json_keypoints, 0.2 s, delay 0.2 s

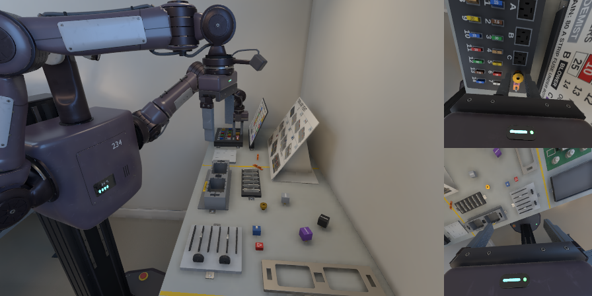R 437 80 355, 0 0 -100, 0 -100 0, 110. L 260 763 66, -1 0 -100, 95 32 -1, 30. Base. Camera 629 -380 536, -34 84 -43, 93 37 -2
{"right": {"points": [437.0, 80.1, 475.4, 436.7, 144.7, 355.2, 436.7, 14.7, 355.6]}, "left": {"points": [260.7, 763.0, 186.1, 283.6, 770.7, 65.9, 236.1, 754.6, 66.3]}, "base": [0.0, 0.0, 0.000]}

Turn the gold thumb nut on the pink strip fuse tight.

{"right": {"points": [437.1, 80.0, 475.4, 436.8, 144.6, 355.2, 436.9, 14.6, 355.6]}, "left": {"points": [260.4, 763.2, 186.4, 269.3, 786.0, 66.3, 250.2, 739.7, 66.5]}, "base": [0.1, -0.1, 0.000]}
